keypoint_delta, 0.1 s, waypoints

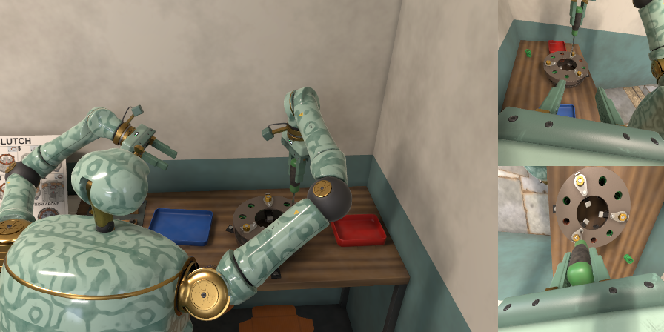R 139 718 1056, 0 100 0, -38 0 92, 29. L -211 705 1101, 87 42 -24, -27 0 -96, 52. Base. Camera 991, 1 55 84, 100 -2 0

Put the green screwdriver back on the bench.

R466488503468499510499498497 L500500499499499501499499501 B500500500
